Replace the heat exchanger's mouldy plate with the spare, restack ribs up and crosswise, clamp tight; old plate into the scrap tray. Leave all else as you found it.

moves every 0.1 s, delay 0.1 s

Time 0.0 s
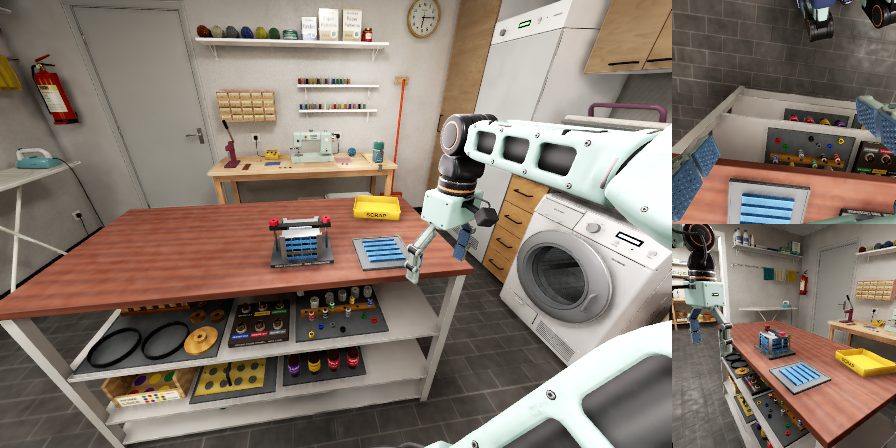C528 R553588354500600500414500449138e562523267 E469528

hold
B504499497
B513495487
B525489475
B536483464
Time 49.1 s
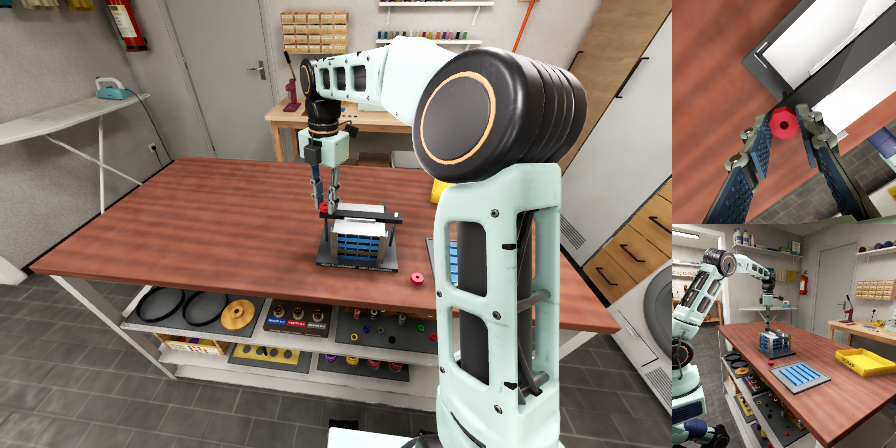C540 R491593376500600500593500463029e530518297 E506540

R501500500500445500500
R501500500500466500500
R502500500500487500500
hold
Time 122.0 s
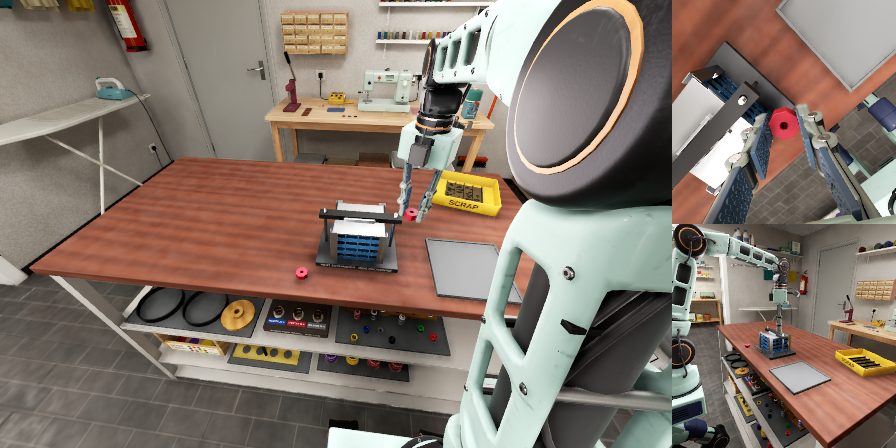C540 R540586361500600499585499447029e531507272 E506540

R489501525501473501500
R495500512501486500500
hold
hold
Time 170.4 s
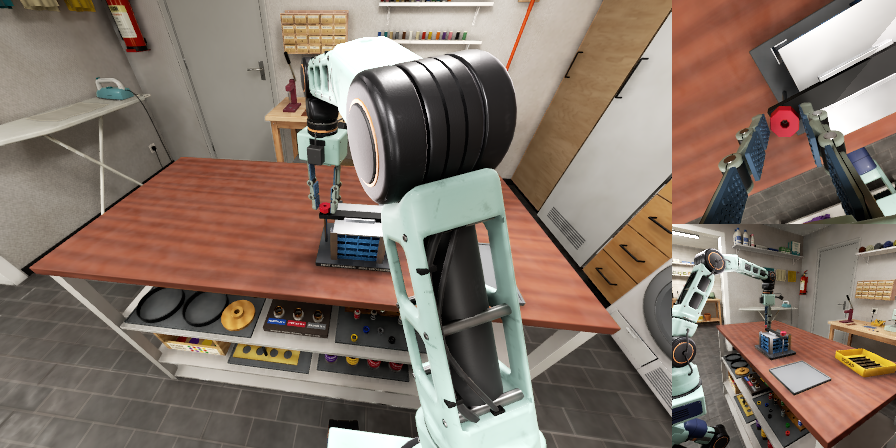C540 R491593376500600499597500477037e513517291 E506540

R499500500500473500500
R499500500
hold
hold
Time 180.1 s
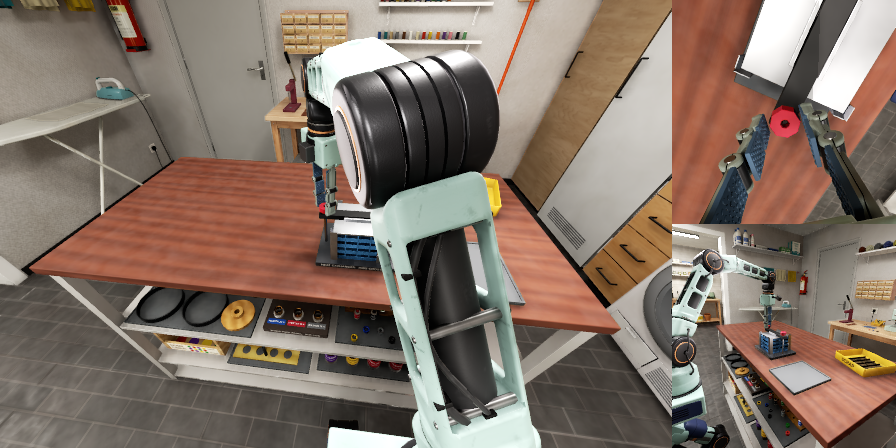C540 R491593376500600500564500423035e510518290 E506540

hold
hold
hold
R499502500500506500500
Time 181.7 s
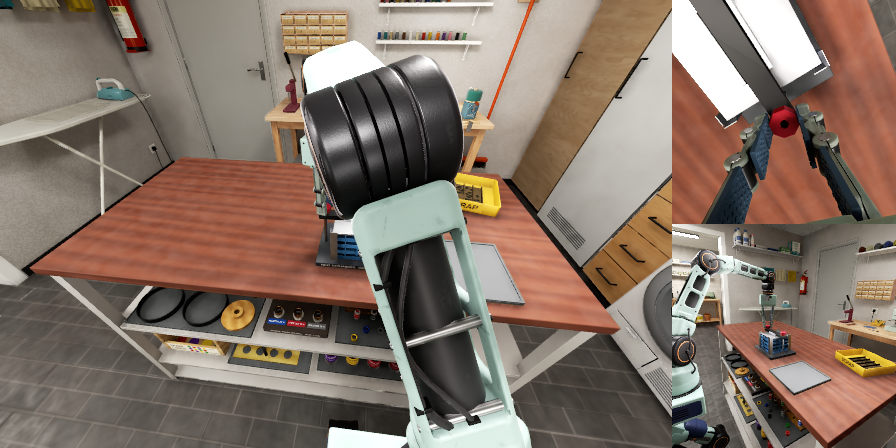C540 R491594376500600500455500411030e505519289 E506540

R499504502500539500500e490505500
R499504502500539500500e489505500
R499504502500538500500e490504500
R500504502500539500500e491504500
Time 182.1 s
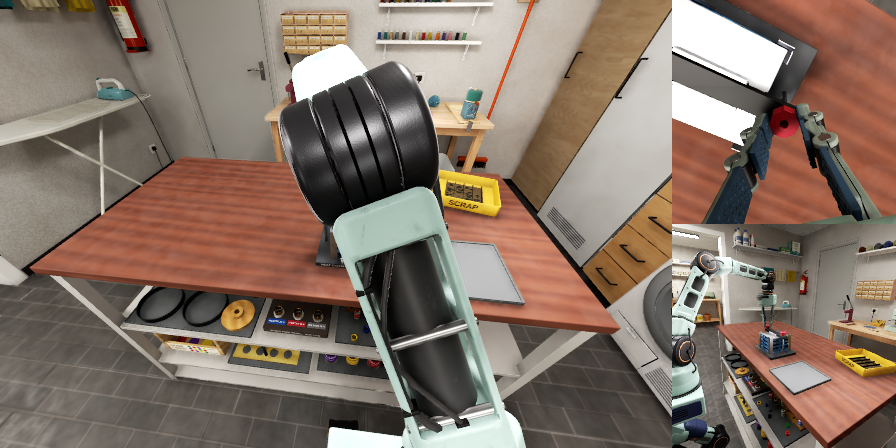C540 R491593376500600500414500449030e501520289 E506540

R500504502500539500500e491504500
R500504502500539500500e491505500
R500504502500538500500e491505500
R500504502500538500500e491505500
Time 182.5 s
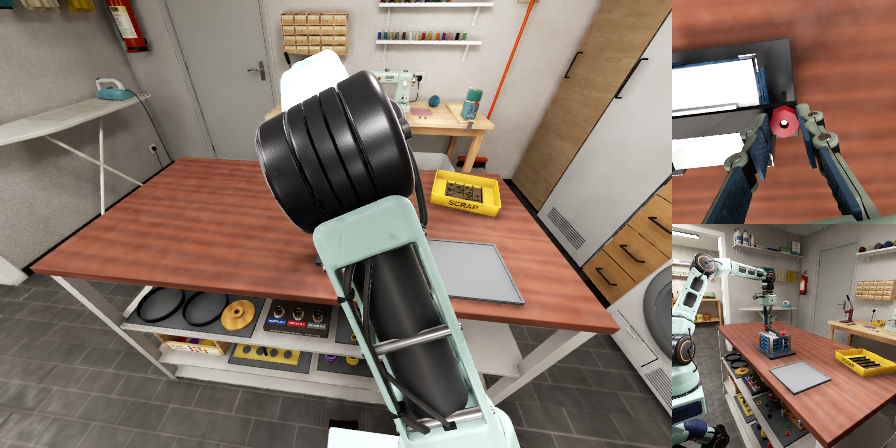C540 R490593376500600500400500510030e497522289 E506540

R500504502500539500500e491505500
R500504502500539500500e490505500
R500504502500539500500e490506500
R500504502500539500500e490506501
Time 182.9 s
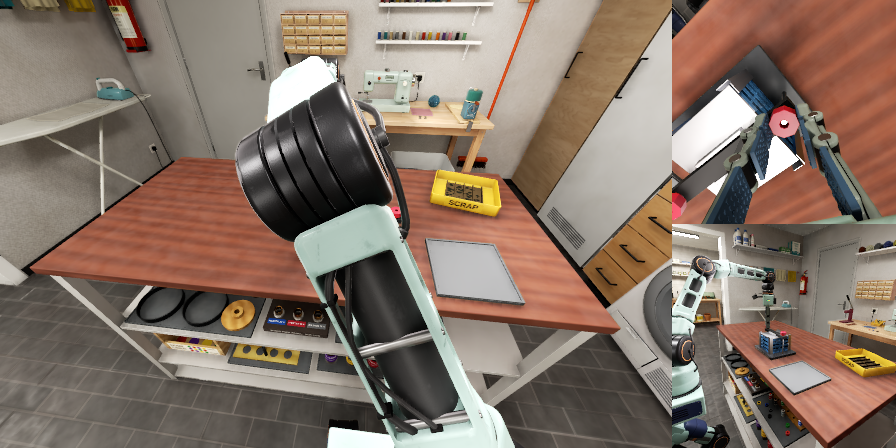C540 R490594376500600499417501556030e494523289 E506540

R500505502500539500500e490506501
R501505502500539500500e490507501
R501505502500539500500e490508501
R501505501500539500500
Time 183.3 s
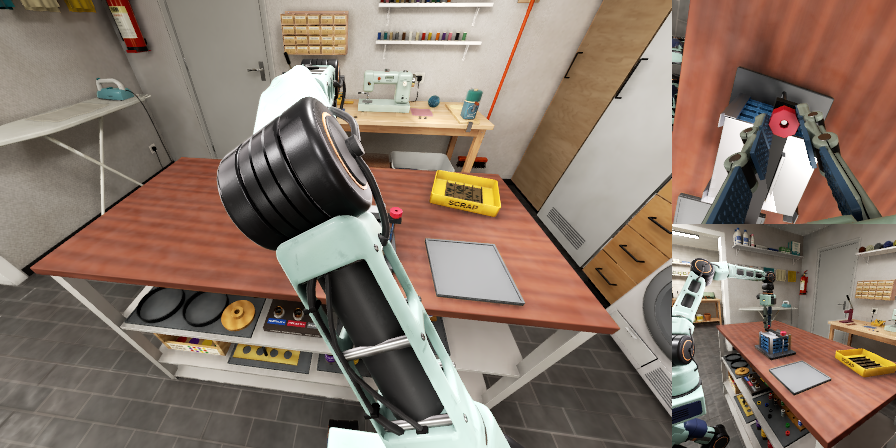C540 R490594376500600499460501592030e490526289 E506540

R500505501500539500500
R500505501500538500500
R501505501499539500500
R501505501499539500500e488510502
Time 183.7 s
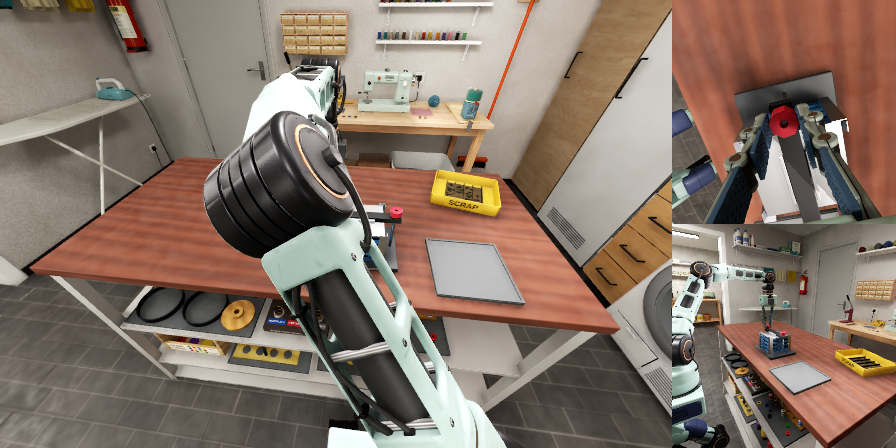C540 R490593376500600500515500599030e487528289 E506540

R501505501499539500500e488511502
R500505501499539500500e490510503
R500505501499537500500e491510503
R500505501499528500500
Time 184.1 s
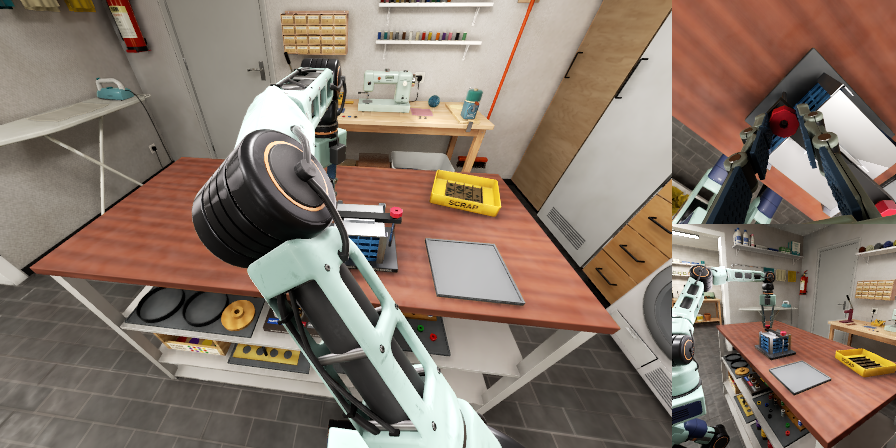C540 R490594376500600500566500575030e483532289 E506540

R500505501499519500500
R500505501499515500500
R500505501499514500500
R500505501500514500500
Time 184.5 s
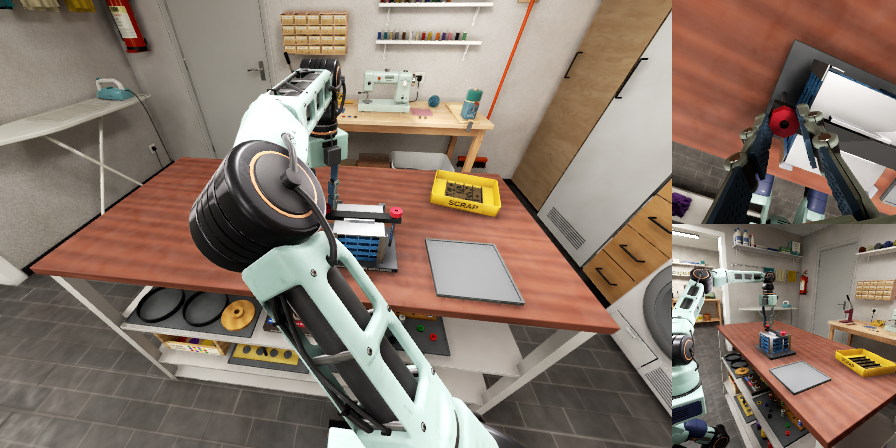C540 R490594376500600500587500550030e481534290 E506540

R500505501500515500500
R500505501500524500500
R500505501500531500500
R500505501500522500500
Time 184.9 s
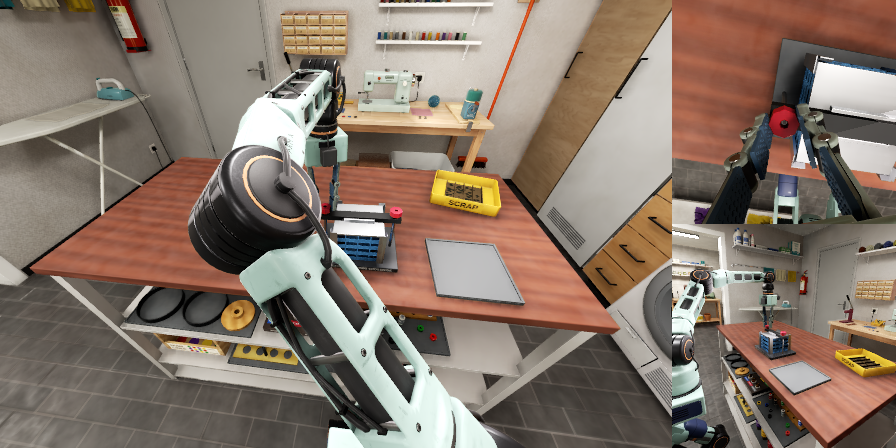C540 R490594376500600500596500526029e479535290 E506540

R500505501500509500500
hold
hold
R500501501500500500500
hold
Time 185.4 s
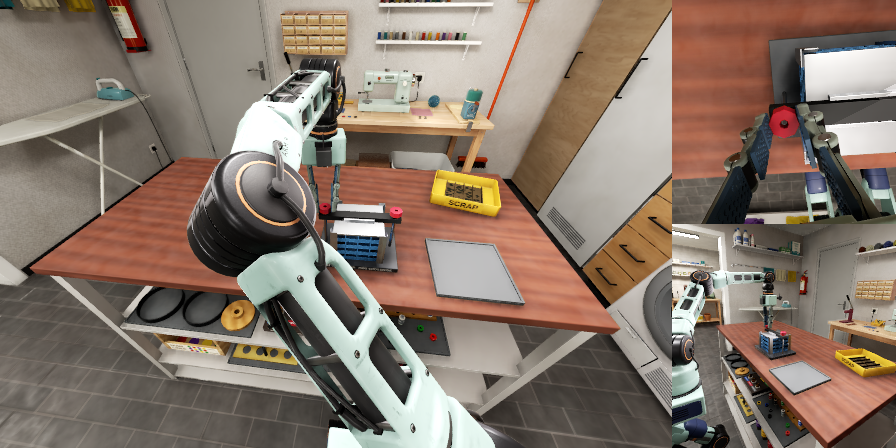C540 R491594376500600500600500508029e479536290 E506540

hold
hold
R500500500500500500500
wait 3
R500500500500500500510
R500500500500500500508
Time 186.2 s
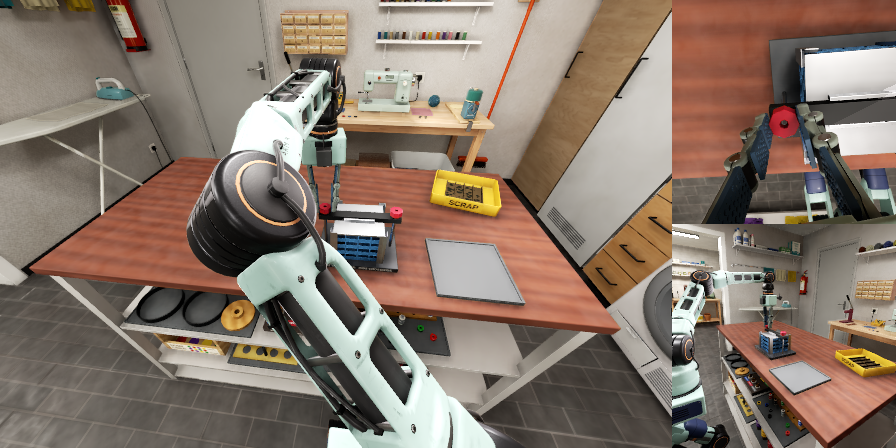C540 R491594376500600500600500509030e479536290 E506540

hold
hold
R500501500500496500500
R500502500500478500500
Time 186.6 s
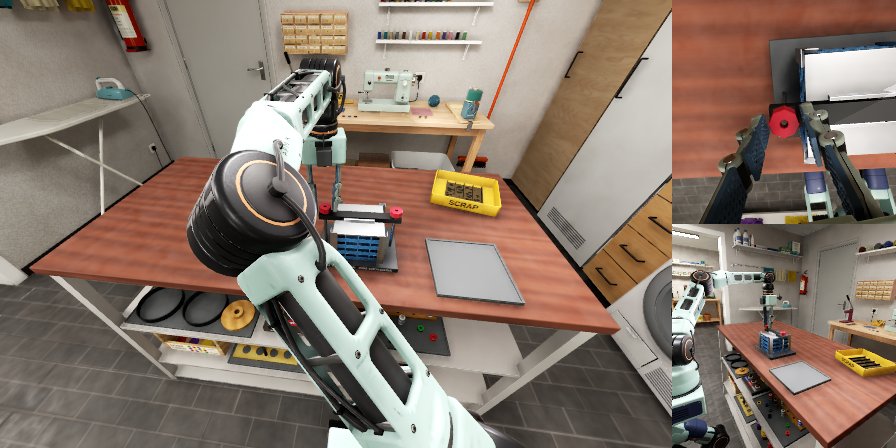C540 R491594376500600500600500509038e479536290 E506540

R500503500500459500500
R501502501500450500500
R500500500500449500500e511490499
R500499500500448501500
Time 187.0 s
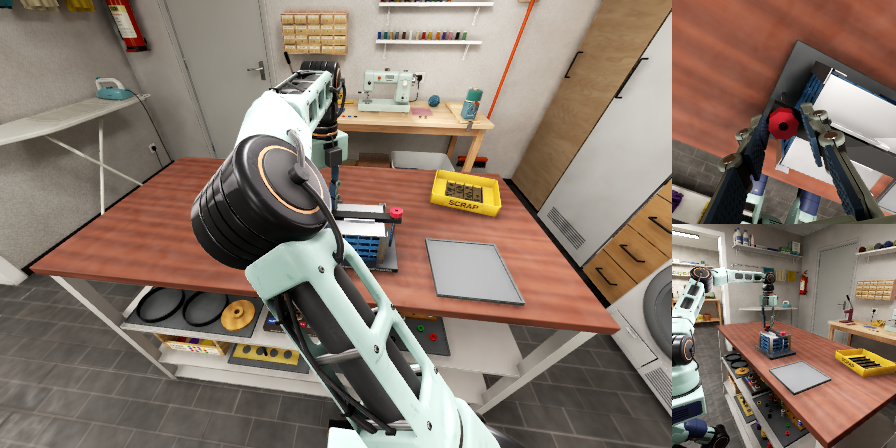C540 R491595376500600499576500565038e482533289 E506540

R500499500500448501500
R500499500500448500500e511491499
R500498500501448500500
R499499500501448500500
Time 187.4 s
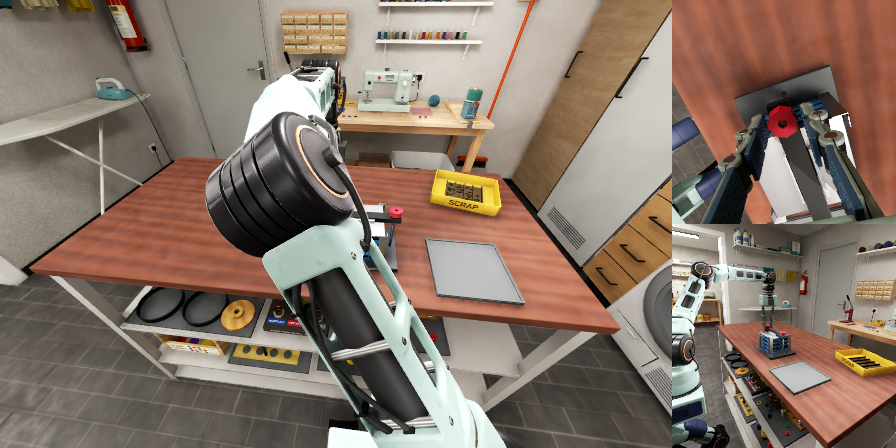C540 R491594376500600499498501600038e489527288 E506540

R501499500500448500500
R500499500500448500500e510494500
R500499500500453500483
R499500500500472500500
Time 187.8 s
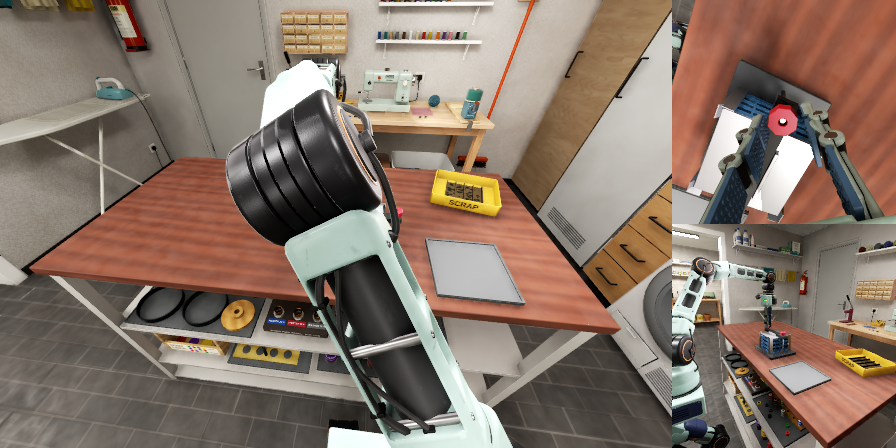C540 R491593376500600500436501577038e493524288 E506540

R500500500500491500500
hold
hold
hold
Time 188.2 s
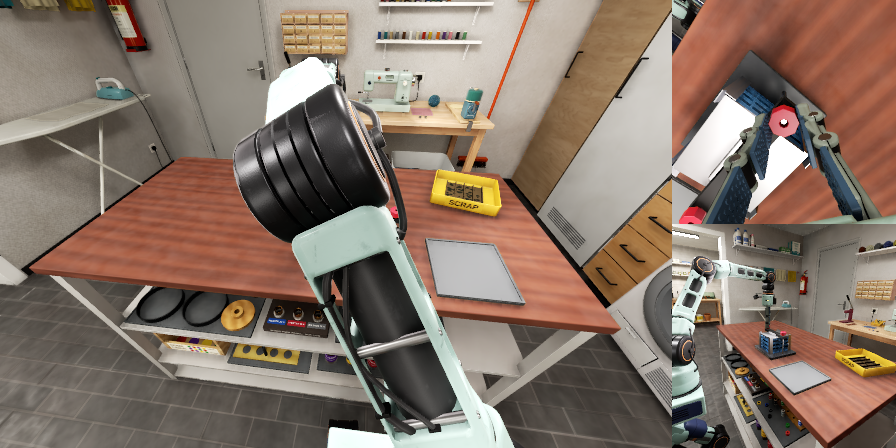C540 R491594376500600499424501565030e494523288 E506540

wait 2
R500502501500506500500
R500504501500513500500
R500504501500524500500
R500504501500533500500
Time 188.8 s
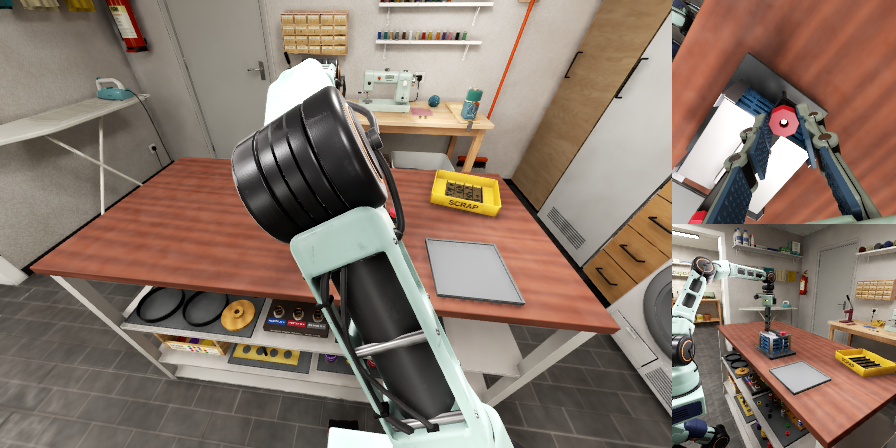C540 R491594376500600499431501572030e494524289 E506540

R500504501500537500500
R500504501500537500500e488507500
R500504501500538500500
R500504501500536500500
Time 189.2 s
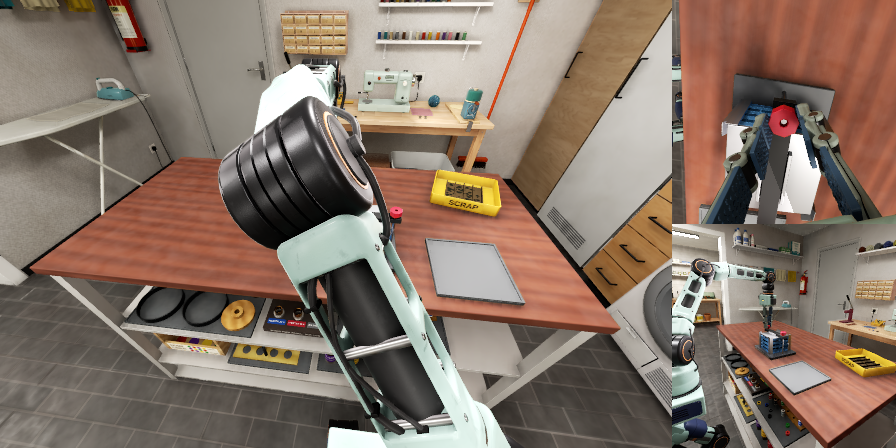C540 R491594376500600499475501597030e490526289 E506540

R500504501500528500500
R500504501500518500500
R500504501500514500500
R500504501500513500500
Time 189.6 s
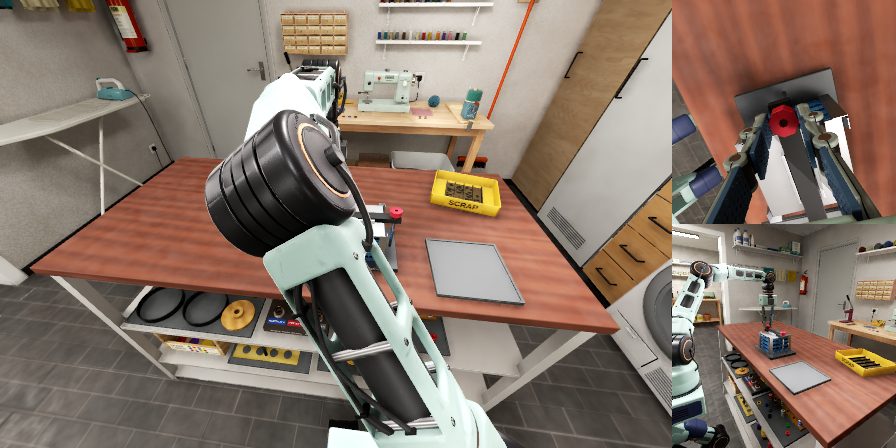C540 R491594376500600499516501599030e488528289 E506540

R500504501500513500500
R500504501500515500500
R500504501500523500500e491508502
R500504501500531500500
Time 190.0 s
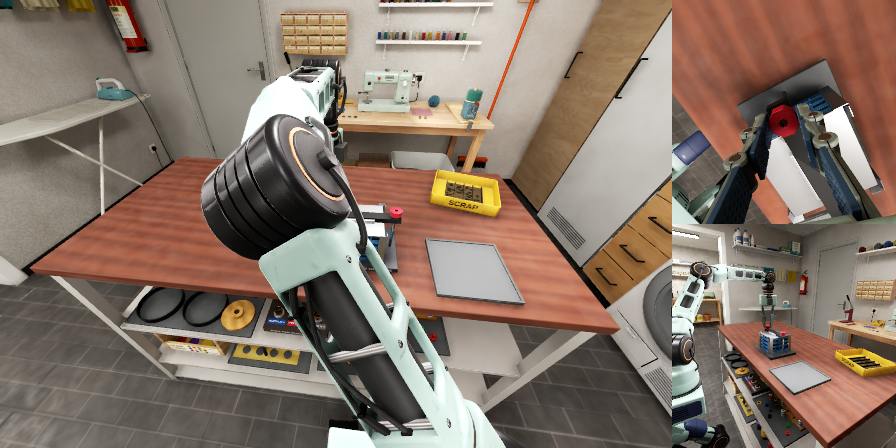C540 R491594376500600500539500592030e485530289 E506540

R500504501500527500500
R500504501499518500500
R500504501499514500500
R500504501500513500500
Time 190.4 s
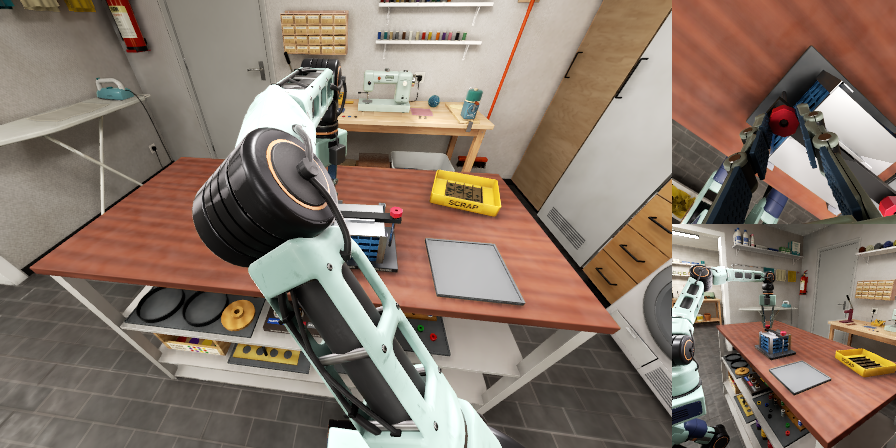C540 R491594376500600500568500573030e483531289 E506540

R500504501500513500500
R500504501499515500500
R500504501499523500500
R500504501500532500500
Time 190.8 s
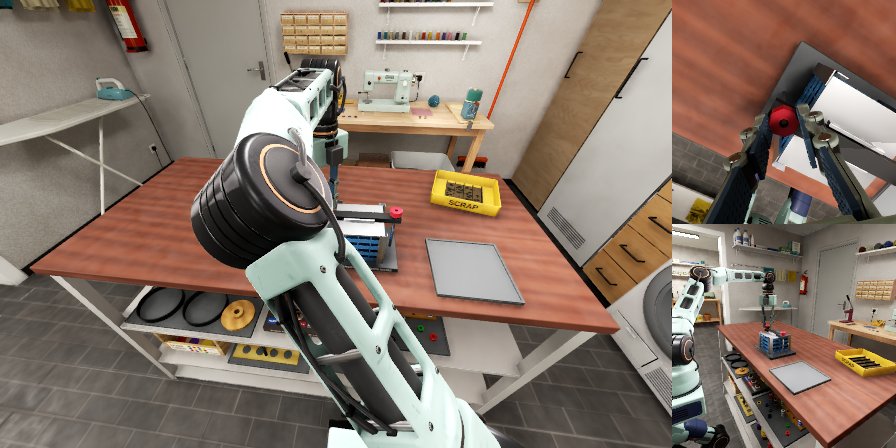C540 R491594376500600500580500560030e482532289 E506540

R500504501500538500500e490511502
R500504501500536500500e490511503
R500504501500522500500
hold
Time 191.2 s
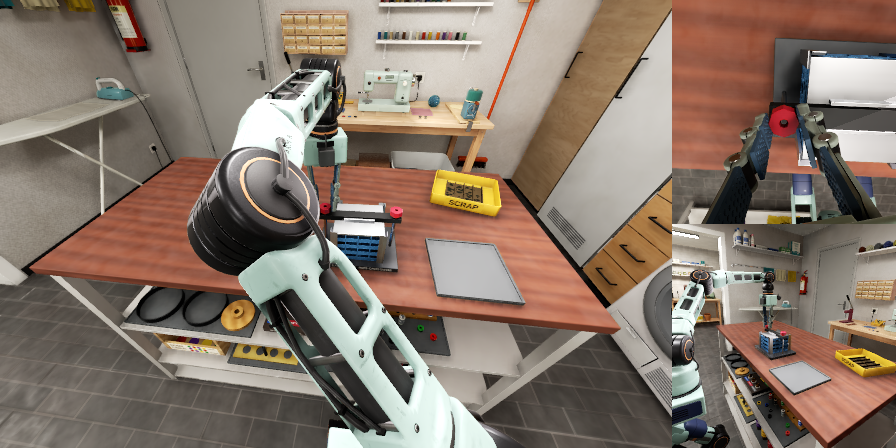C540 R491594376500600500599500510030e479536290 E506540

R500504501500502500500
hold
R500501501500500500500
hold
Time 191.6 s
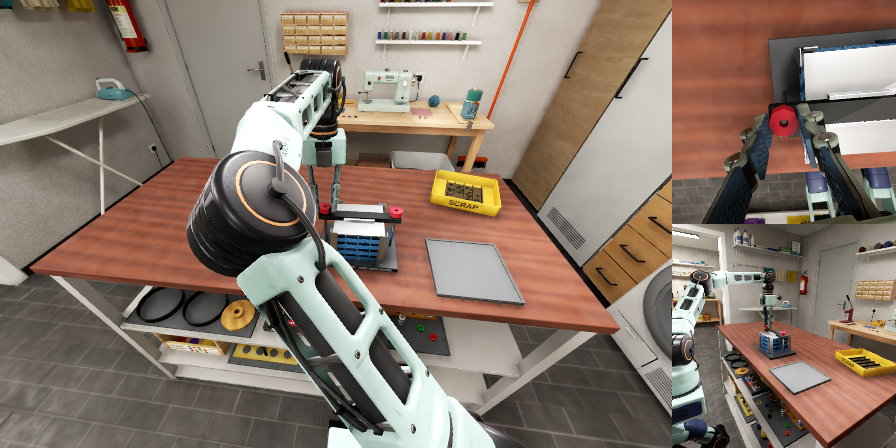C540 R491594376500600500600500508030e479536290 E506540

hold
hold
R500500500
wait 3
R500500500500500500510
R500500500500500500507
hold
hold
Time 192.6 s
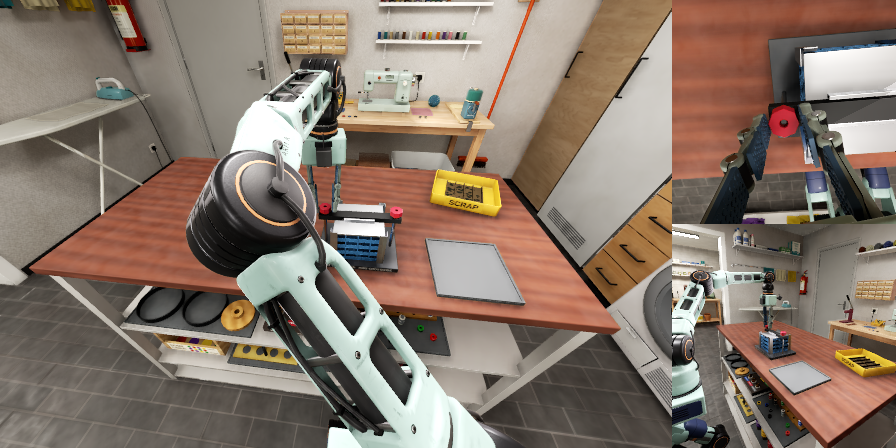C540 R491594376500600500600500508037e479536290 E506540

hold
R500501501500487500500
R500503501500466500500
R500503501500453500500
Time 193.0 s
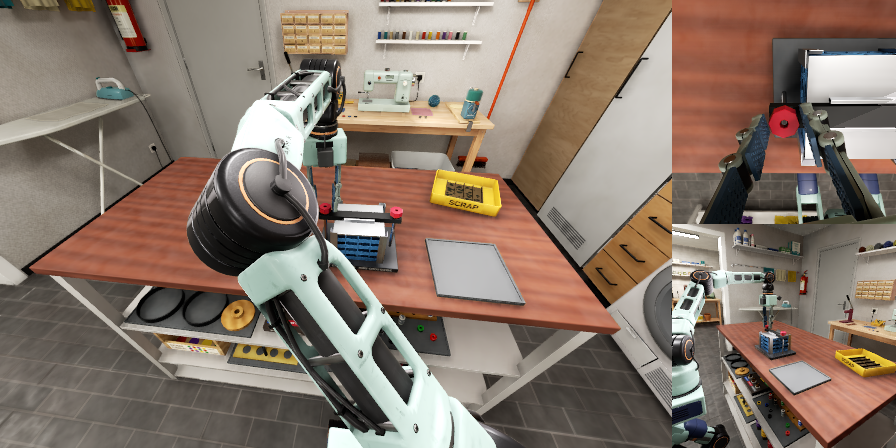C540 R491594376500600499598500522037e479536290 E506540

R500500500500448500500e510490498
R500499500500448500500
R500499500500449500500
R500499500500448501500
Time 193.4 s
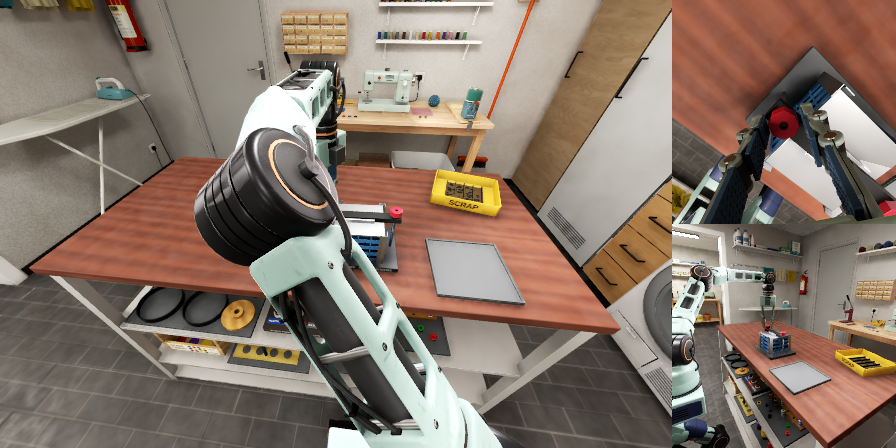C540 R490594376500600499554501584037e484531289 E506540

R500499500500448501500e512490498
R500499500501449500500
R500499500501449500500
R501499500500448500500
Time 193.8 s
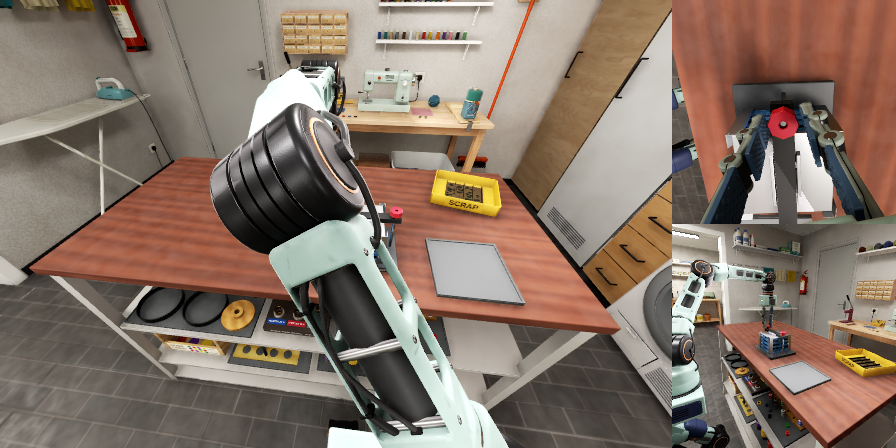C540 R490594376500600500479500598037e489527288 E506540

R501499500500448500483e511495501
R500499500500462500500
R499499500500483500500
hold
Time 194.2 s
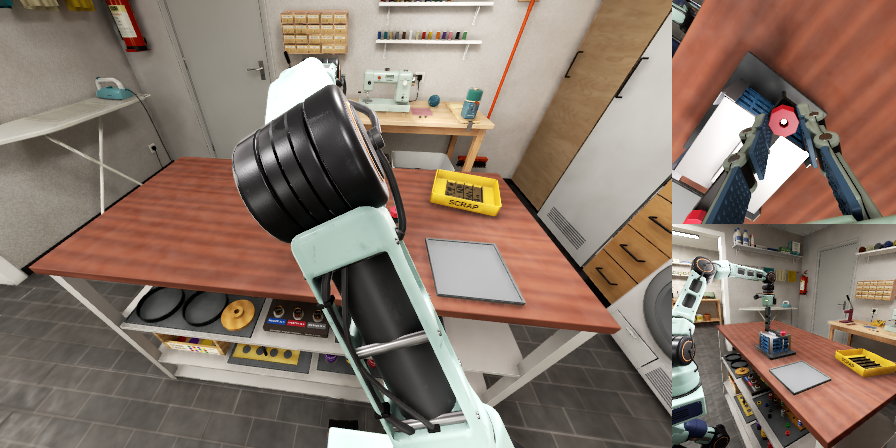C540 R491594376500600499425501566031e494524288 E506540

hold
hold
R500502500500506500500
R500503500500514500500
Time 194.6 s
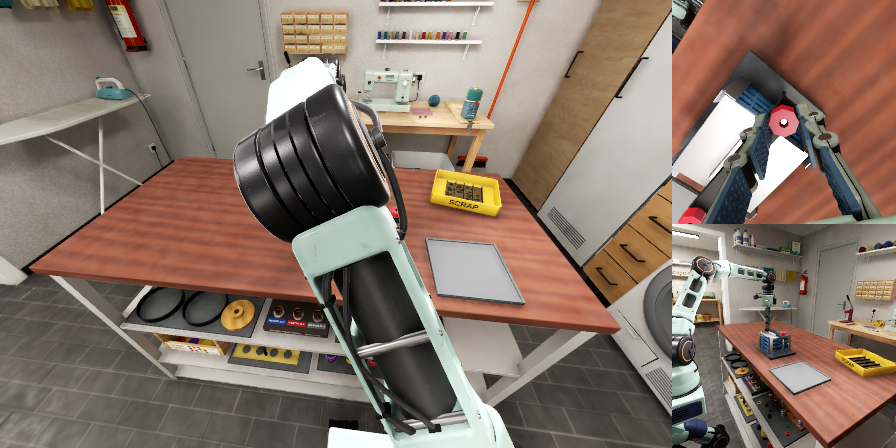C540 R491594376500600499425500566030e494523288 E506540

R499504500500524500500
R499504500500531500500
R499504501500526500500
R499504501500519500500
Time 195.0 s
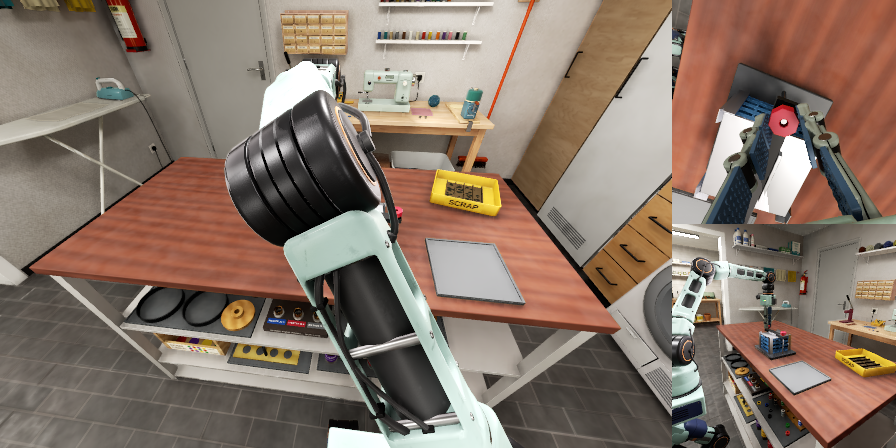C540 R491594376500600499453501588030e492524289 E506540

R499504501500515500500
R499504501500513500500
R499504501500513500500
R499504501500513500500e493504500
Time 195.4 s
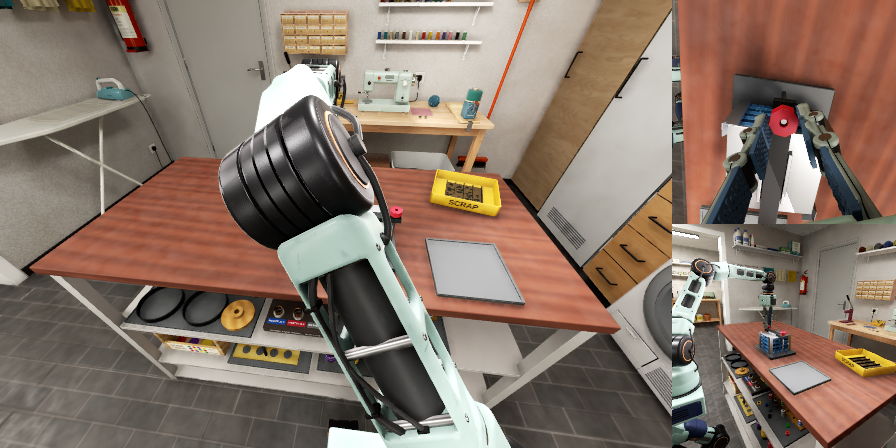C540 R491594376500600500472500596030e491525289 E506540

R499504501500513500500
R499504501500513500500
R499504501500513500500
R499504501500513500500
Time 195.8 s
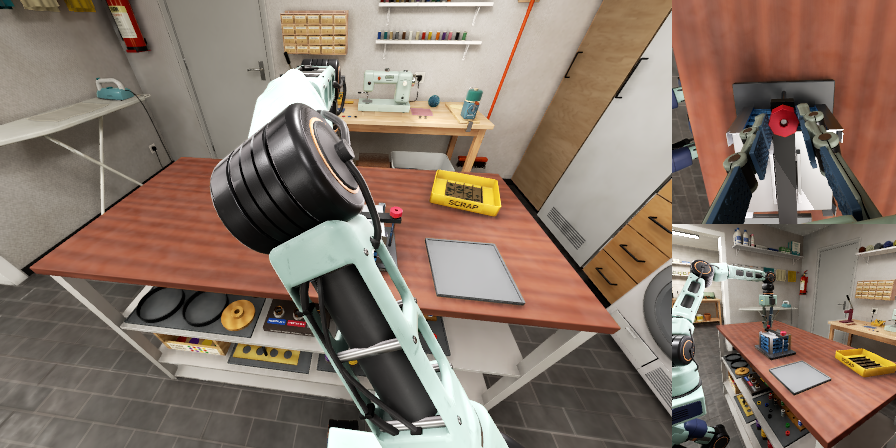C540 R491594376500600500490500600030e489527289 E506540

R499504501500514500500
R499504501500514500500
R499504501500513500500
R500501500500497500500
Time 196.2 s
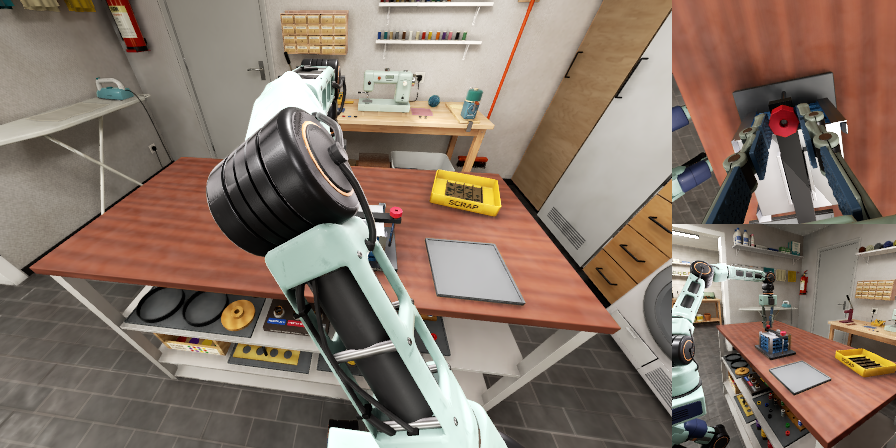C540 R490594376500600500509500600031e488527288 E506540

hold
hold
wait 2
R500500500500500500510
R500500500500500500507
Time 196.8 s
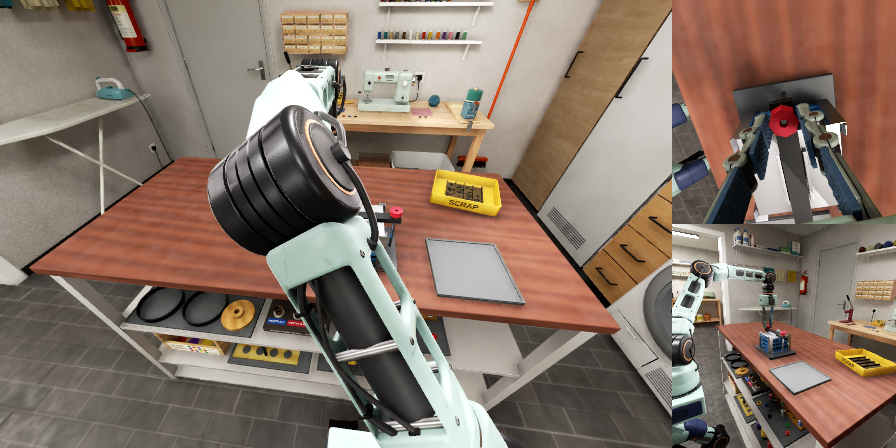C540 R491594376500600500503500600030e489527288 E506540

hold
hold
R500500500500493500500
R499500500500478500500
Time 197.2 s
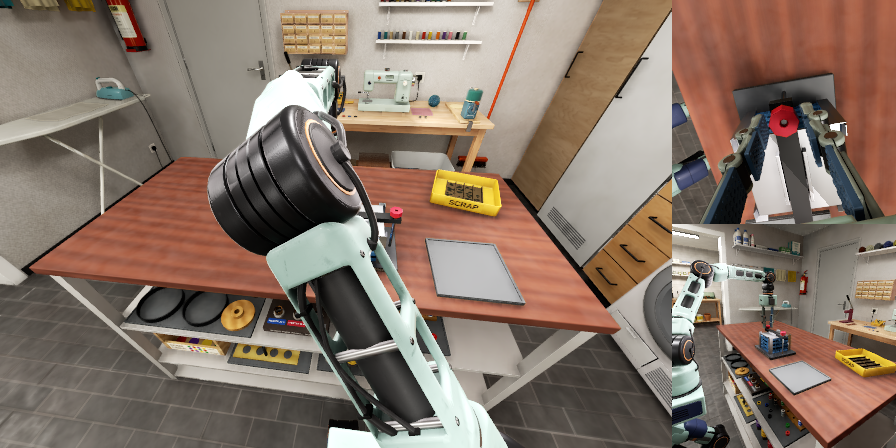C540 R491594376500600500503500600038e489527288 E506540

R499500500500474500481
R499500500500485500500
hold
hold
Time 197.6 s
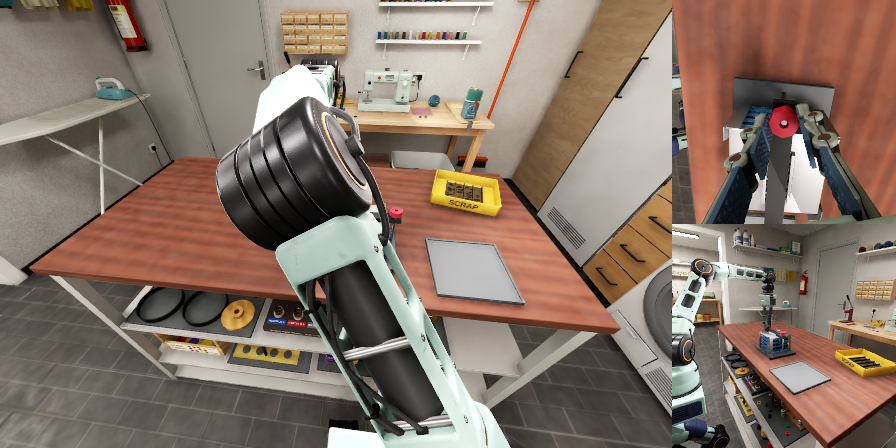C540 R490594376500600500475500597029e491525288 E506540

hold
hold
R499501500500505500500
R499503500500516500500
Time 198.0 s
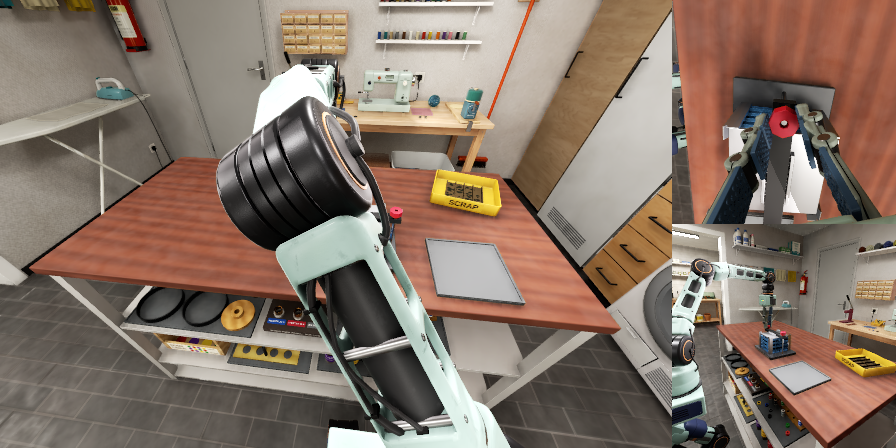C540 R490594376500600500475500597029e491525288 E506540

R499505500500523500500e491506501
R499505500499523500500e491507501
R500505499499523500500e493506502
R501505499499523500500
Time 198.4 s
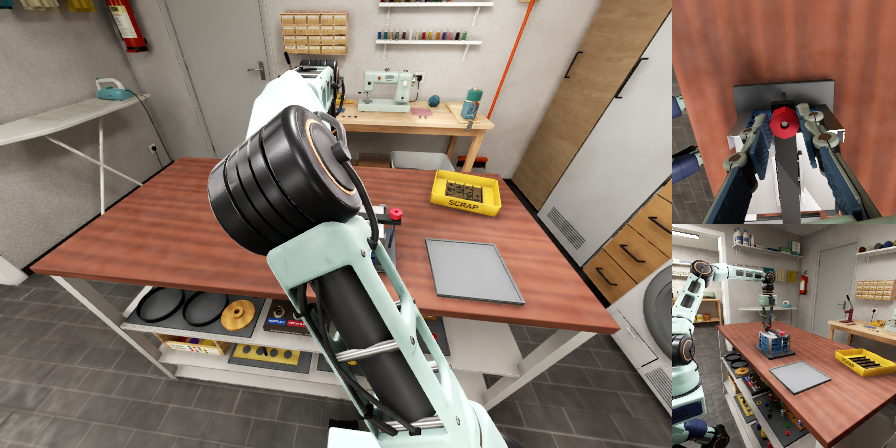C540 R490594376500600500502500600031e488528289 E506540

R501505499499523500500
R501504499499522500500
R502504498499518500500
R502504498499511500500
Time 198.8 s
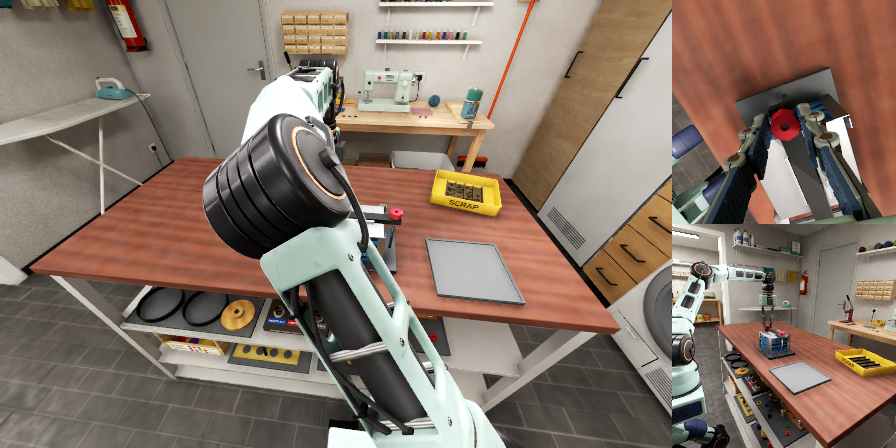C540 R490594376500600500527500596031e487529289 E506540

hold
hold
R500500500500500500500
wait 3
R500500500500500500517
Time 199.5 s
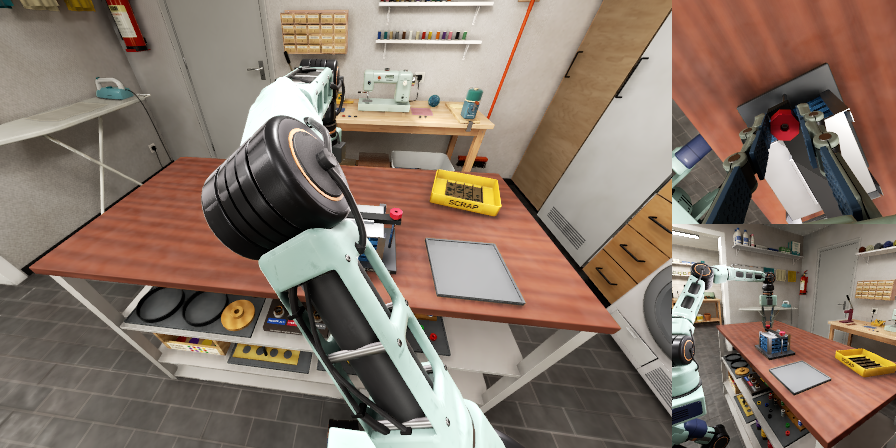C540 R490594376499600500535500594030e486529289 E506540

hold
hold
hold
R501497500
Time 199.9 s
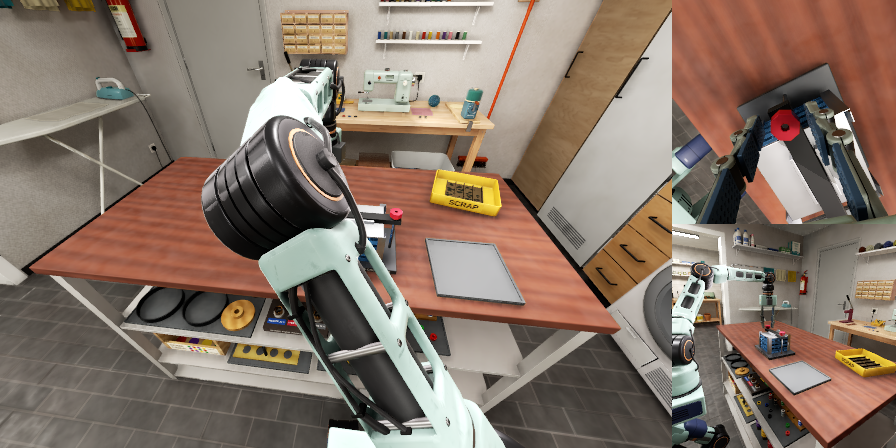C540 R489594376499600500535500594048e486529289 E506540

R502489498499502499500
R503482498499500499500
R505482498500491500500
R507485498500479501500
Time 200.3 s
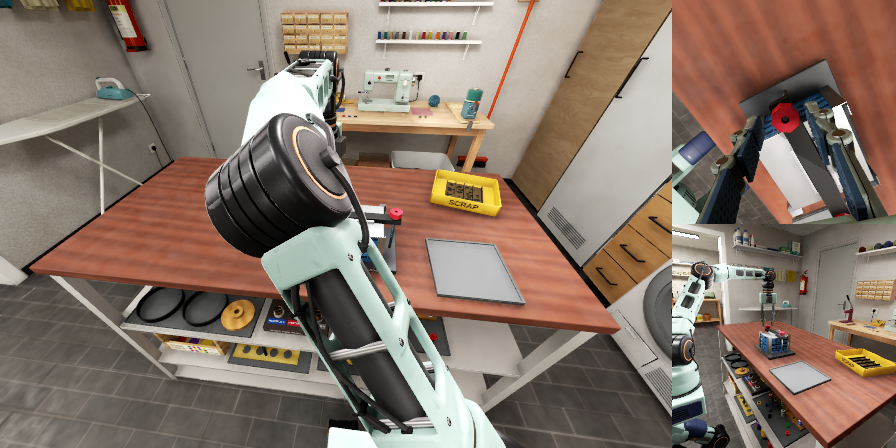C540 R490590376500600499535501594048e487528289 E506540

R511491498500466500500
R514497498500456500500
R516500497500452500500e514490497
R517500497500450500500e514490497
